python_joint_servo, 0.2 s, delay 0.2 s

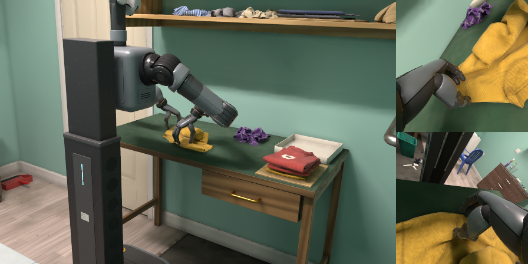R joints 28 47 -46 114 88 -87 -78, 387 -101 27, 1 -1 -100, -71 70 -1, 42, tips 17 17 124, 26 76 125, 6 76 124, -15 76 121. L joints 68 60 -104 107 27 -26 66, 555 95 25, 1 0 -100, -80 60 -1, 42, tips 17 -17 124, 26 -75 125, 6 -76 125, -15 -76 121. Torso joints 678. Base. Camera -1134 -1156 637, 80 52 -29, 55 -84 3
right.servo_j([0.484, 0.824, -0.800, 1.998, 1.535, -1.515, -1.365])
right.gripper.move(0.042)
right.move_thumb(0.017, 0.017, 0.124)
right.move_index(0.026, 0.076, 0.125)
right.move_middle(0.006, 0.076, 0.124)
right.move_ring(-0.015, 0.076, 0.121)
left.servo_j([1.193, 1.051, -1.807, 1.874, 0.472, -0.462, 1.159])
left.gripper.move(0.042)
left.move_thumb(0.017, -0.017, 0.124)
left.move_index(0.026, -0.075, 0.125)
left.move_middle(0.006, -0.076, 0.125)
left.move_ring(-0.015, -0.076, 0.121)
torso.move(0.678)
base.move(0.000, 0.000, 0.000)

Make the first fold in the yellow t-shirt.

right.servo_j([0.482, 0.818, -0.808, 1.984, 1.527, -1.508, -1.375])
left.servo_j([1.177, 1.041, -1.801, 1.859, 0.460, -0.458, 1.161])
left.move_index(0.026, -0.076, 0.125)
left.move_middle(0.006, -0.076, 0.124)
